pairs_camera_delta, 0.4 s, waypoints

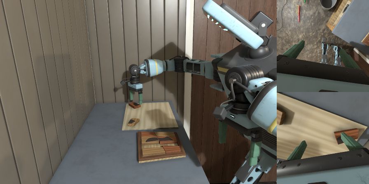R -17 56 1417, 4 96 28, -52 -21 83, 109. L 282 165 605, 4 96 29, -29 -26 92, 110. Base. Camera 545, -4 -96 -28

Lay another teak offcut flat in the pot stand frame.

R: position x=-16 y=-13 z=+99 rotation rx=+0.3 ry=-3.5 rz=-0.7 | L: position x=+0 y=+0 z=+0 | base forward=+0 left=+0 turn_left=+0.0
